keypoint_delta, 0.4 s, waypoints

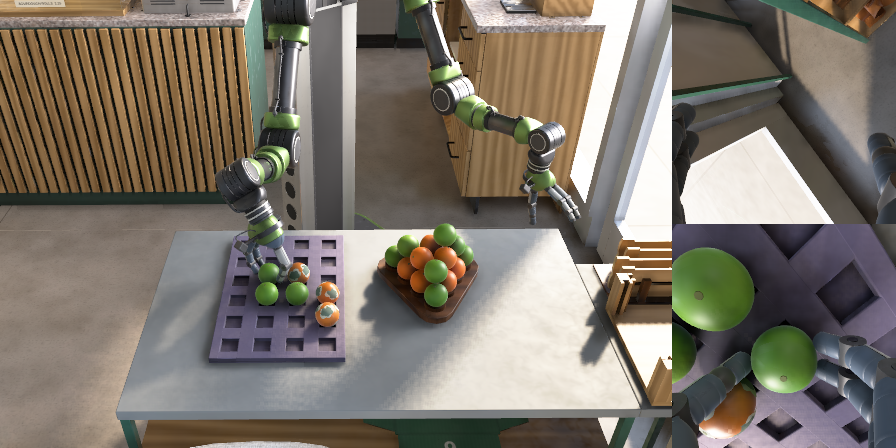R -163 979 1166, 0 100 0, -80 0 60, 46, tips 0 -33 146, 12 30 147, -12 30 147. L 599 1077 1506, 35 82 -44, -51 57 65, 126, tips 0 75 145, 12 -74 147, -12 -74 147. Camera 1781, -1 59 81, 100 1 0

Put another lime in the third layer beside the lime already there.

R504480499486499511512499490t500508498i500494498m500495499
